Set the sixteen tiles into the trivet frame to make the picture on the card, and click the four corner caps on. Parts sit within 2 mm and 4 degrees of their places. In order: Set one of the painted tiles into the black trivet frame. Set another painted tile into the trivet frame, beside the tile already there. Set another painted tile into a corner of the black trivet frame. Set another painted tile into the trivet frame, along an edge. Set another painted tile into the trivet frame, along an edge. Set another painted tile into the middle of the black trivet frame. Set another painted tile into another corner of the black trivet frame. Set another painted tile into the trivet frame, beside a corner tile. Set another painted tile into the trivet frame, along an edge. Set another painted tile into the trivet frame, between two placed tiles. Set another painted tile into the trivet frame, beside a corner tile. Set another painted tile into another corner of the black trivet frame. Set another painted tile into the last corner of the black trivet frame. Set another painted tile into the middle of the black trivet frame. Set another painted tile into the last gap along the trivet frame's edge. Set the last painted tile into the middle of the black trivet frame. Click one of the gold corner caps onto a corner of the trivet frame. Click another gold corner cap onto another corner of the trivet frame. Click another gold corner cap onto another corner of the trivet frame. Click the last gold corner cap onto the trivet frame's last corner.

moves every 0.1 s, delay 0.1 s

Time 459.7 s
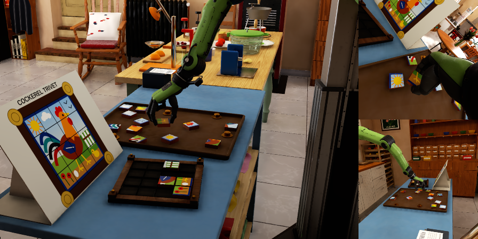C521 R486633581496600503403497476040t515518624i524574625m506572625r490542557e544524611

R510496437498496508500
R514497438497498507500
R516498439497501505500
R516499439496504504500
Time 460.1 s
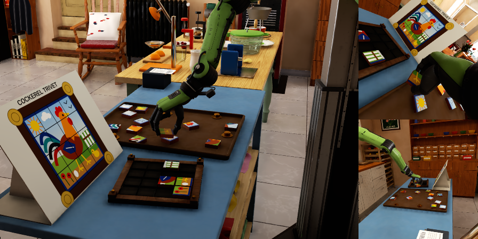C521 R490631555485599501405486472040t515518624i524574625m506572625r490542556e545531606

R517499438496506502500
R518500438497508500500
R518501440498509498500
R521502441499510495500
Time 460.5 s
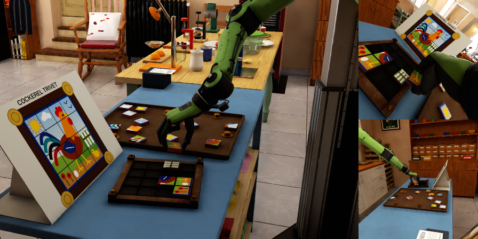C521 R497632529483599498403483483040t515518624i524574625m506572625r490542556e552548596

R524502443500509493500
R524502452501506492500
R521501465502504493500
R513501482
